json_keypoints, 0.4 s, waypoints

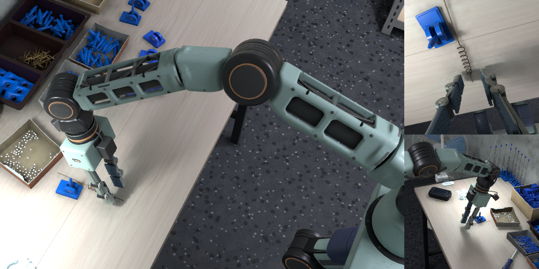R 592 100 37, -32 -1 -95, 5 -100 0, 34. Camera 225 703 1295, 17 -54 -83, -90 -43 10
{"arm": {"points": [631.3, 101.7, 150.0, 591.0, 127.3, 36.6, 593.7, 72.9, 36.5]}}

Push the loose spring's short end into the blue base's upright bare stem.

{"arm": {"points": [630.7, 101.7, 135.5, 590.4, 127.3, 22.1, 593.1, 72.9, 21.9]}}
